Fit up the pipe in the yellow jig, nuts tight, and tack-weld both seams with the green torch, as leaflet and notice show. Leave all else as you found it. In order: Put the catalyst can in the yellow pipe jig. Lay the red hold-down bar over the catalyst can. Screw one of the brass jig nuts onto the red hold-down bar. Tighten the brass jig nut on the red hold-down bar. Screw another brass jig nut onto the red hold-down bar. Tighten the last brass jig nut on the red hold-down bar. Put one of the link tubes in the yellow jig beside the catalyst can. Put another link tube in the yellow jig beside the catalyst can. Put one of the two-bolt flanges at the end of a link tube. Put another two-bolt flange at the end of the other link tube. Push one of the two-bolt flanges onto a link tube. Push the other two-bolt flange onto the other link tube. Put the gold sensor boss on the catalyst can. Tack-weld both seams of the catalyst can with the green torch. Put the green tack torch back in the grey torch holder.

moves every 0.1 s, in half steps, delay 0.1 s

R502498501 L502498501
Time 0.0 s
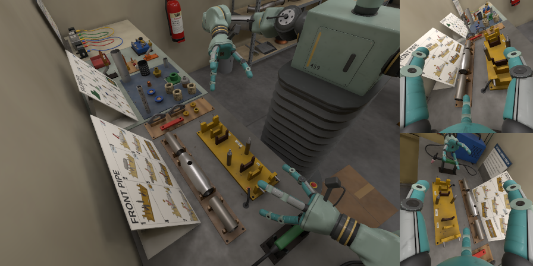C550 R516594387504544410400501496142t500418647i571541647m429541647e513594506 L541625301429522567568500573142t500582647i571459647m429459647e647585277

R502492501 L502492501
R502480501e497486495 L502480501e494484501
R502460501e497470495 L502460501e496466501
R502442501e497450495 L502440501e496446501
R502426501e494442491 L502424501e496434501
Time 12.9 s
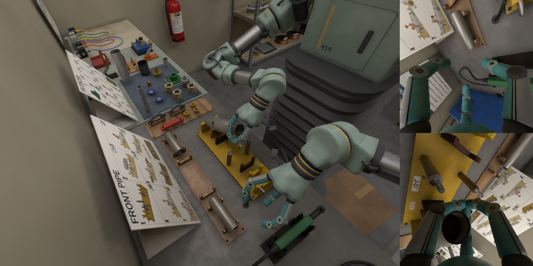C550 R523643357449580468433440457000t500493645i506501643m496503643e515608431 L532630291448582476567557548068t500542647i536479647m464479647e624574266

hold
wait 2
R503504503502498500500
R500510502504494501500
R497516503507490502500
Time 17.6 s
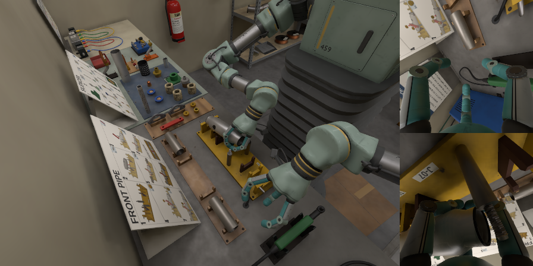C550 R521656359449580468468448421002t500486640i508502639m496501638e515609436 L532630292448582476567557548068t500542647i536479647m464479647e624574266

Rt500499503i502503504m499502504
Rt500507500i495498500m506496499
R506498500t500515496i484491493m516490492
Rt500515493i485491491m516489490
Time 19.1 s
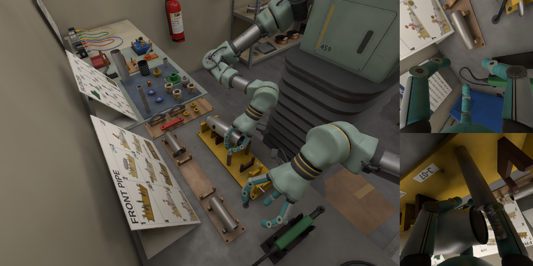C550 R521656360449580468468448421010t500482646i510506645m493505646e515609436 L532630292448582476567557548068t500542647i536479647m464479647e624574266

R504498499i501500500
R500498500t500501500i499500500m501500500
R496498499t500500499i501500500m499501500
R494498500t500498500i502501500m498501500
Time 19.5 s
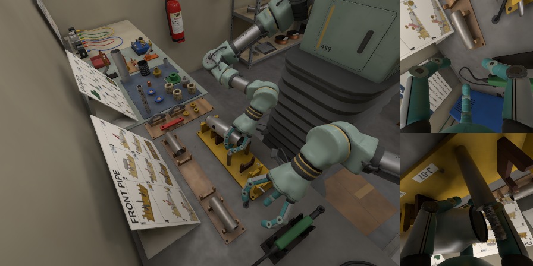C550 R521656359449580468468448421011t500480647i511506646m493505646e515609436 L532630292448582476567557548068t500542647i536479647m464479647e624574266

R491500498t500497500i504502500m496502500e486480510
R492500500t500492500i509505500m489506500
R492500500t500483500i516509501m481510501
R494500500t500479499i517510501m480511501
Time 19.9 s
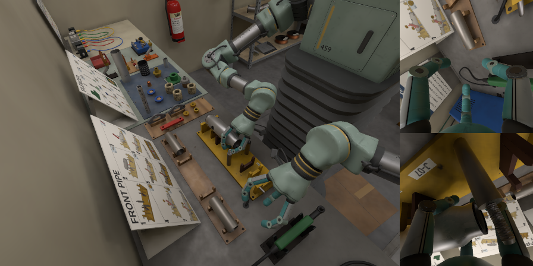C550 R519657359449580468468448421020t500476647i514508646m489508645e514607436 L532630292448582476567557548068t500542647i536479647m464479647e624574266

R496500499t500482499m485508501
Rt500489498
R502498500i503502500
Rt500505501
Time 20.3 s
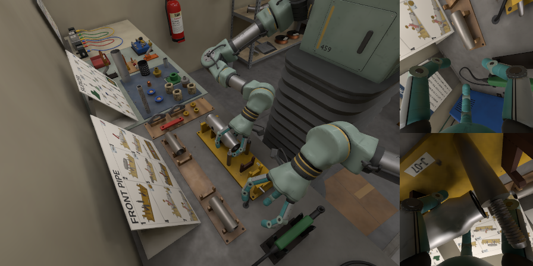C550 R517657359449580468468448421063t500453645i531518647m470518647e513606437 L532630292448582476567557548068t500542647i536479647m464479647e624574266

Rt500511501
hold
Rt500508500
Rt500506500
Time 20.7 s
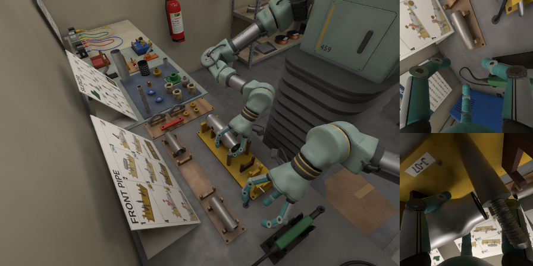C550 R517657359449580468468448421059t500460646i531518647m469519647e513606437 L532630292448582476567557548068t500542647i536479647m464479647e624574266

Rt500506500
hold
Rt500504500
R504498501
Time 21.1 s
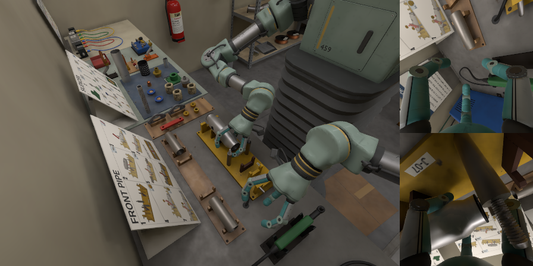C550 R517657359449580468468448421056t500464647i531518647m469519647e513606437 L532630292448582476567557548068t500542647i536479647m464479647e624574266

R505498505
R507496511
R506496515t500501500
R504496517
R502498516
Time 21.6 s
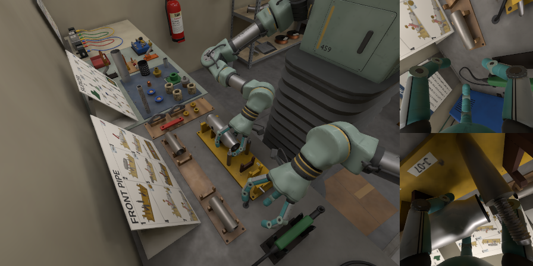C550 R517657360449580468468448421055t500466647i531518647m469519647e513606438 L532630291448582476567557548068t500542647i536479647m464479647e624574266

R500498516t500500499
R498498517t500499499
R496498517
R496498517t500499500
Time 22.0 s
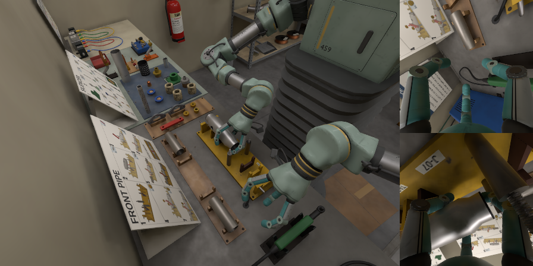C550 R517657363449580468468448421057t500465646i533519647m469519647e513606440 L532630292448582476567557548068t500542647i536479647m464479647e624574266

R497498513i498499500
hold
Ri497499499
Ri496498499
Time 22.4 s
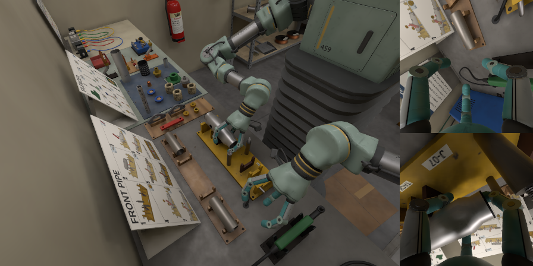C550 R515657365449580468468448421058t500464646i534519647m469519647e512606443 L532630292448582476567557548068t500542647i536479647m464479647e624574266

Ri495498499
hold
Ri494498499
Ri494497499
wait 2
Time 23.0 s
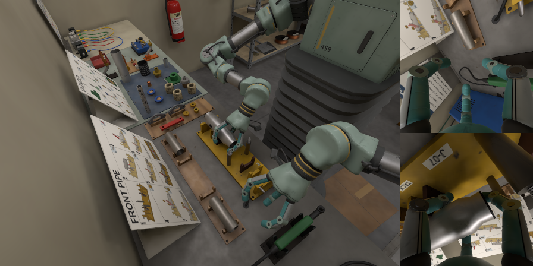C550 R515657365449580468468448421058t500464646i533519647m469519647e512605443 L532630292448582476567557548068t500542647i536479647m464479647e624574266

hold
R511498501503500495500t500498500i497499499m498501500
R513496501506498490500t500488500i505503499m491505500
R517496502509500485500t500480500i514508499m485508500
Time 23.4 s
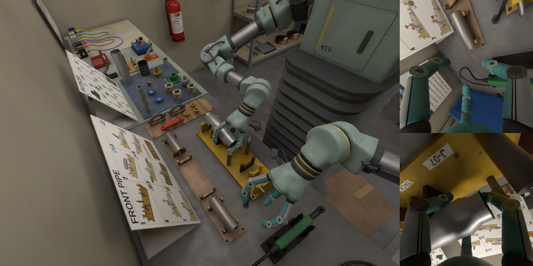C550 R515657365449580468468448421057t500463646i532518647m469519647e512605443 L532630292448582476567557548068t500542647i536479647m464479647e624574266

R519496501512500483500t500485500i516509499
R518494499515500478500i515509499
R516492498518500473500i506503500m496502500
R512490499521500468500i501500501
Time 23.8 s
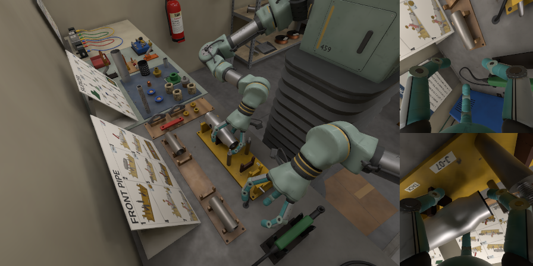C550 R517657365455585472464454419088t500446646i544526646m456526647e511603441 L532630292448582476567557548068t500542647i536479647m464479647e624574266

R511488501522500465500
R509486502524500463500
R506484500524500463500
R504478501524504463500i499500500
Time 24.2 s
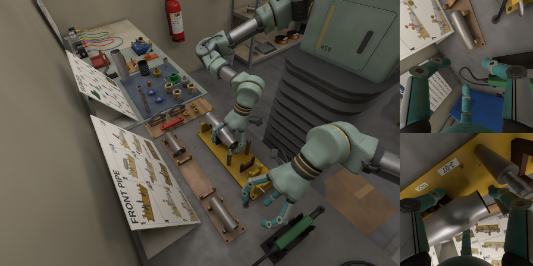C550 R519656366472594483458472414093t500446646i548527647m453527647e508597439 L532630292448582476567557548068t500542647i536479647m464479647e624574266

R502468501523508461500
R500454502523512461500
R497442503523518461500
R491438504526522463500
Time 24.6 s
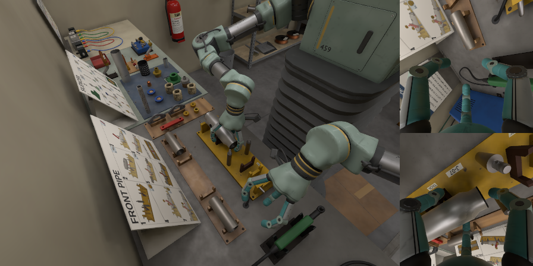C550 R519652367491600495451492413092t500446646i547527647m453527647e505589435 L532630292448582476567557548068t500542647i536479647m464479647e624574266

R483442506528526464500
R471456509530532465500
R460470514533536469500
R451482519538538472500
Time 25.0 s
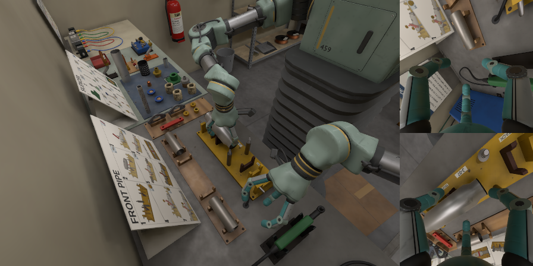C550 R517644368511599509441514421092t500446646i547527647m453527647e503579431 L532630292448582476567557548068t500542647i536479647m464479647e624574266

R445488520539538474500
R445492520539538476500
R448494521538538478500
R457496517531532482500
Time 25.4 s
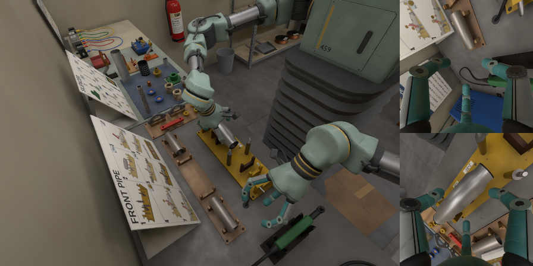C550 R509641372529592525431538439092t500446646i547527647m453527647e503573426 L532630292448582476567557548068t500542647i536479647m464479647e624574266

R470496514524524488500
R484496508
R495496505507506496500
hold
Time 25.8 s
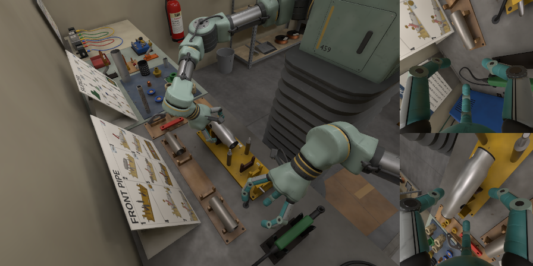C550 R503641374541585532427552456092t500446646i547527647m453527647e504571420 L532630292448582476567557548068t500542647i536479647m464479647e624574266

hold
hold
hold
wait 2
R504500501
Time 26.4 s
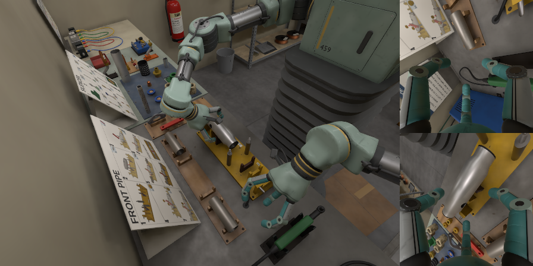C550 R503640374543584533427554458092t500446646i547527647m453527647e504571419 L532630292448582476567557548068t500542647i536479647m464479647e624574266

hold
hold
R504500501
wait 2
R509508502501500504500
R514520507503500503500
R521534511503502505500
R524542514505502505500
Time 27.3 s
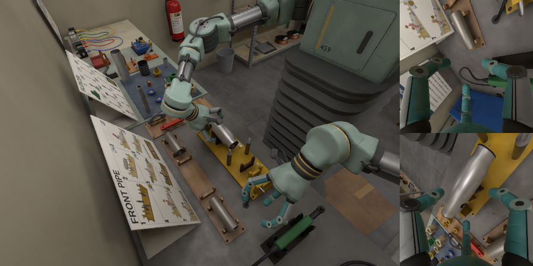C550 R503642375542584533426553458092t500446646i547527647m453527647e504572419 L532630292448582476567557548068t500542647i536479647m464479647e624574266

R527544516
R527544516
R525538516
R520530514
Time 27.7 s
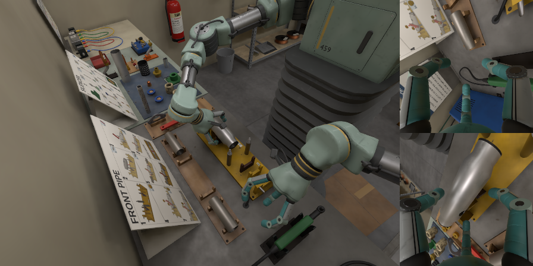C550 R506649377541584535425553460092t500446646i547527647m453527647e504576421 L532630292448582476567557548068t500542647i536479647m464479647e624574266

R515520511
R510510506
hold
Rt500504500i497498500m503498500
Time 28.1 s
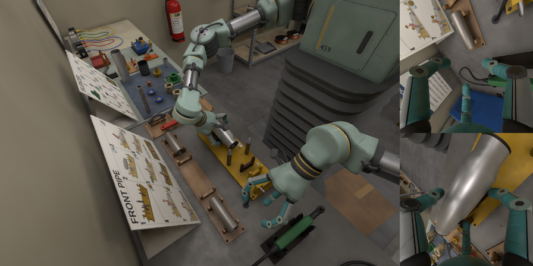C550 R508653379540584535425553460092t500446646i547527647m453527647e504579422 L532630292448582476567557548068t500542647i536479647m464479647e624574266

Rt500512500i490494500m510494500
Rt500512500i490494500
Rt500507500i490494500m510494500
Rt500503499i498499499m502499499
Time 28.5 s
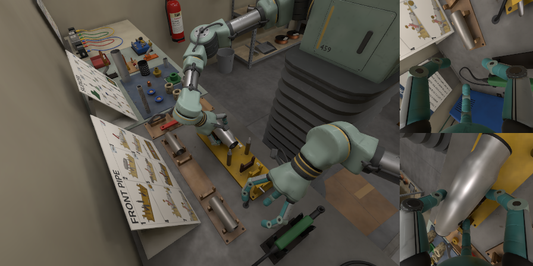C550 R508653379541584535425553460077t500452647i540523647m460523647e504579423 L532630292448582476567557548068t500542647i536479647m464479647e624574266

Rt500512498i489493497m512493497
Rt500523495i477486492m524486491
Rt500530492i469482487m531482486
Rt500530491i473484488m526483488
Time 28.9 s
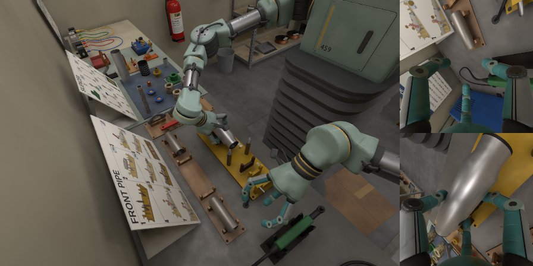C550 R509653379541584535425553460067t500453646i533520645m467520646e504579423 L532630292448582476567557548068t500542647i536479647m464479647e624574266

Rm525483489
Ri475484489
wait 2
R502486500497500505500
R502474500494498508500
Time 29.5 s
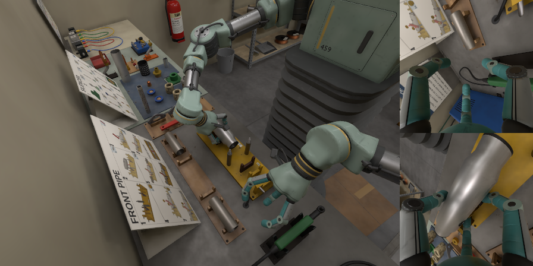C550 R509653379541585535425553459063t500454646i531519645m469519645e504579423 L532630292448582476567557548068t500542647i536479647m464479647e624574266

R504464499487498516500i475483489m524481489
R505456497483496521500t500527493i474481488m524480488
R509456494476496529500i474479487m524478487e488484550
R513464493474496535500e491494554
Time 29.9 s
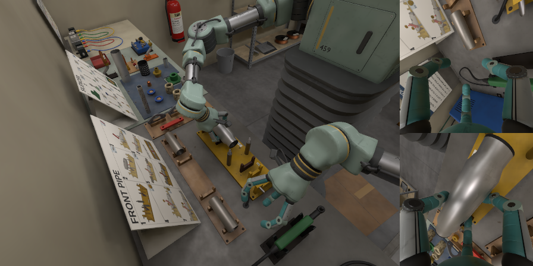C550 R509649378534589530422544455059t500456645i528521645m475521645e503576427 L532630291448582476567557548068t500542647i536479647m464479647e624574266

R515474492471498538500t500528492i484479490m512479492e493502553
R515478488469498539500i491480493m508480494
R515476486469498539500t500528492i492480493m507480494
R519478485469496539500
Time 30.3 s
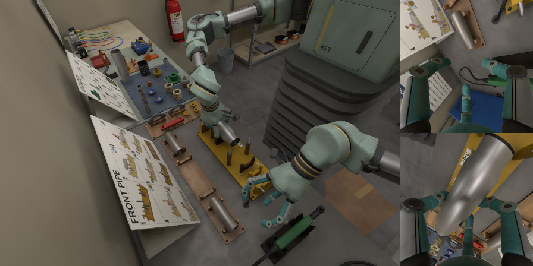C550 R509646378517597518417524450052t500455646i521519643m479519643e501574436 L532630292448582476567557548068t500542647i536479647m464479647e624574266

R521480484469496539500i493479493m506479494
R523482484469498539500
R525486483471498538500i494479494m505479495
R524488482471498540500
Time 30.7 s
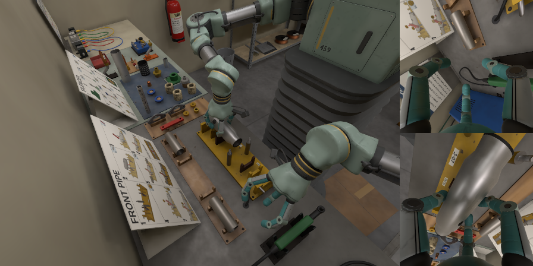C550 R511644374493600500416494447052t500454646i521518643m479518643e501574441 L532630292448582476567557548068t500542647i536479647m464479647e624574266

R526490479471498540500i496479494m503479495
R529490476471498540500
R531490476469498541500
R533492475471500538500i497479494m501479495
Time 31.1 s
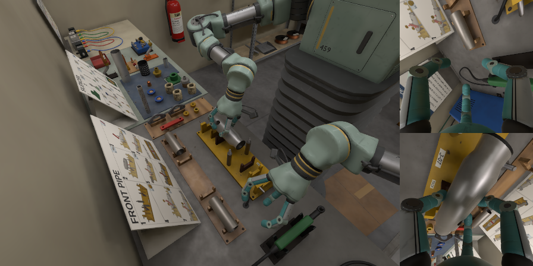C550 R514643371472595484420468449052t500452646i521517644m479517643e501577442 L532630292448582476567557548068t500542647i536479647m464479647e624574266

R534496473471500538500
R537498468472500538500i499479494m500479495
R540502463474500537500e523570469
R544502460476500535500i500480495m499480496e526570465
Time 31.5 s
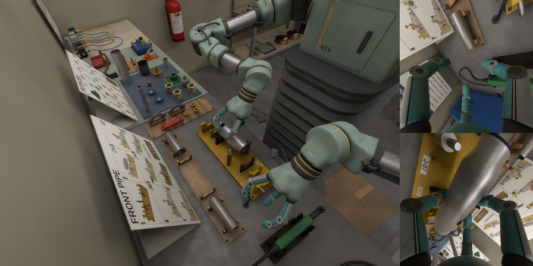C550 R517642366453583470430445455052t500451646i522515643m478515643e503583437 L532630292448582476567557548068t500542647i536479647m464479647e624574266

R540504463481500530500
R534502471485500522500
R524500482489500515500
hold
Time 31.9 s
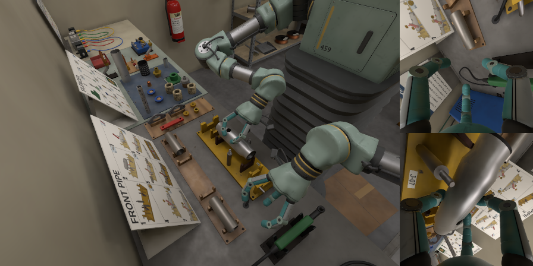C550 R521643360441572462439430462052t500450646i522515643m478515643e508594430 L532630291448582476567557548068t500542647i536479647m464479647e624574266

hold
hold
hold
hold
hold
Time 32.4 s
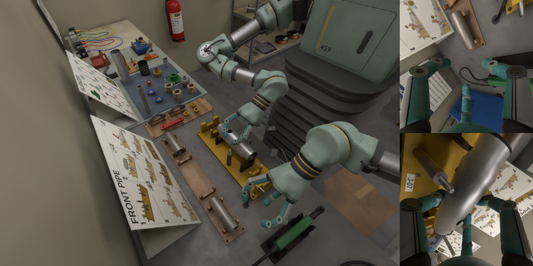C550 R522643360440569461441428463052t500450646i522515643m478515643e509597429 L532630292448582476567557548068t500542647i536479647m464479647e624574266

R508502498505502503500
R507510496507504504500
R507520496507506504500
R506526499
R506530500t500533491i501481495m498481496
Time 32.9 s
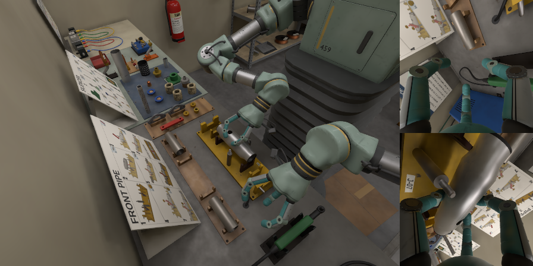C550 R522645359438569463442428462052t500450646i522515643m478515643e510598427 L532630292448582476567557548068t500542647i536479647m464479647e624574266

R504530501502502501500
R507530502
R506526500e496496509
R506518500
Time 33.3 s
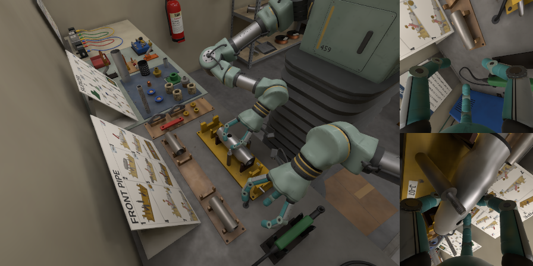C550 R522650359437569465442428462052t500450646i522514643m478514643e512601427 L532630292448582476567557548068t500542647i536479647m464479647e624574266

hold
hold
hold
hold
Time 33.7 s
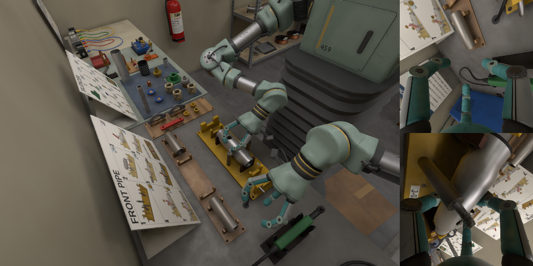C550 R522653359437569465442428462052t500450646i522514643m478514643e512602427 L532630292448582476567557548068t500542647i536479647m464479647e624574266

R506500500t500517498i500492499m500492499
R506498500t500499500i499500500m500499500
Rt500498500i501501500m499501500
Rt500498500i503501500m497501500
Rt500497500i505501500m496501500
Rt500493500i514506502m486506502
Rt500492500i519509502m478510502
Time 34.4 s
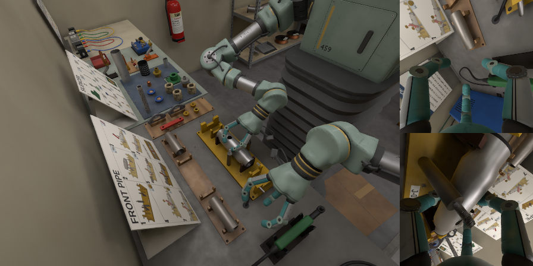C550 R522653359437569465442428462060t500446646i525517643m475516644e512602427 L532630292448582476567557548068t500542647i536479647m464479647e624574266

Rt500497500i516508502m483508502
Rt500502500i512506502m490505501
Rt500506501i511506502
Rt500507501i511507502
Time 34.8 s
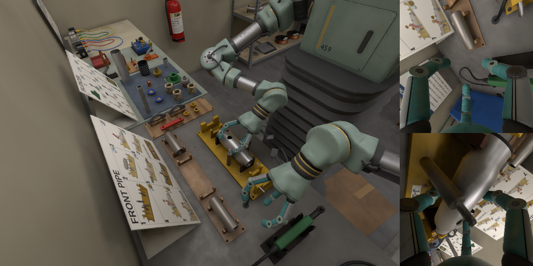C550 R522653359437569465442428462085t500442646i539521646m457525646e512602427 L532630292448582476567557548068t500542647i536479647m464479647e624574266

R504500499t500506500i508507501
Ri501501500m499500500
R509500502i498499499
R509500504t500502500i497498499 L504498501
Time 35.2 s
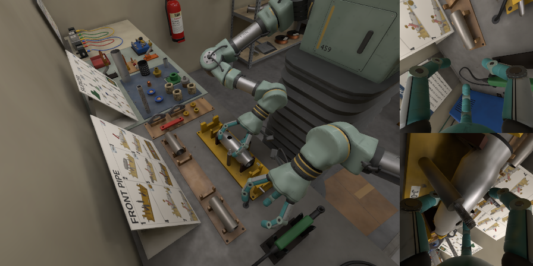C550 R522653359437569465442428462089t500448647i547527647m456525646e512602427 L532630291448582476567557548068t500542647i536479647m464479647e624574266

R509500504
R511502503t500502500i499499500
hold
Rt500501500
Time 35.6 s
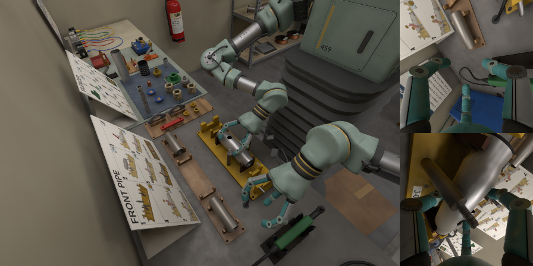C550 R522653360437569465442428462086t500449647i545526646m456525646e512602427 L532630292448582476567557548068t500542647i536479647m464479647e624574266

R509500502t500499500
Rt500499500
hold
hold
hold
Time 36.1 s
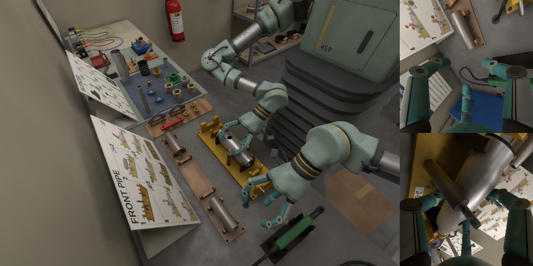C550 R523654360437569465442428462086t500449647i545525646m456525646e513603427 L532630292448582476567557548068t500542647i536479647m464479647e624574266

R514488505
R525478510
R542458520500500500500e509522518
R551444530502498500500t500504500i496498500m504498500e513530526
R528440545508486498500t500512500i489494500m511494500e487488547
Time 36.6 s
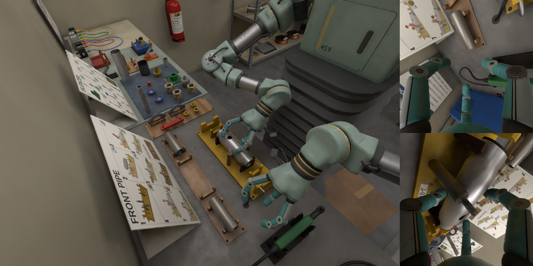C550 R526650361437569465442428462086t500449647i544525646m456525646e513604428 L532630292448582476567557548068t500542647i536479647m464479647e624574266

R492444558517474496500t500512500
R448458565526460496500t500512500i490494500m510494500
R420470568531452492500t500512500i490494500m510494500
R404478568533444492500t500508500i493496500m506496500e451354671
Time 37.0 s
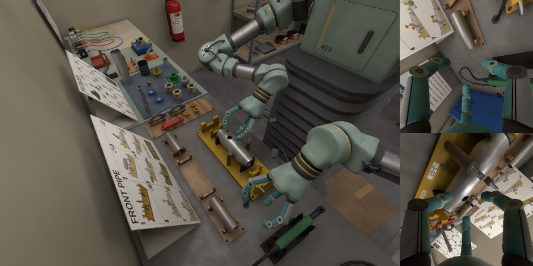C550 R525643369442573464445432451063t500461647i535520646m466520646e510601436 L532630292448582476567557548068t500542647i536479647m464479647e624574266

R393478568535440491500t500508498i490494497m510494497e470352675
R390478571537436491500t500503500i497499500m503499500e490360665
R386478572536436489500t500506498i494497498m507496498
R386478572536436489500t500514495i485491494m515491494
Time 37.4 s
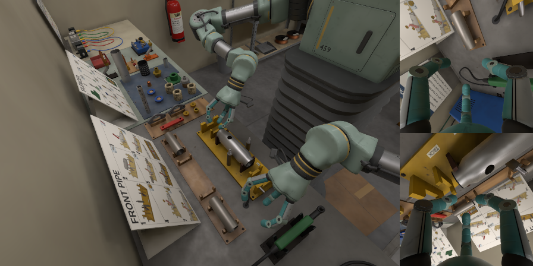C550 R509641380456582464461446425041t500471646i525514645m476514645e503579460 L532630292448582476567557548068t500542647i536479647m464479647e624574266

R386480570534438487500t500501500i498499500m502499500
R387488566534436487500t500495502i504502502m495503502
R386498562531434486500i508505504m491505504
R386512556530432486500
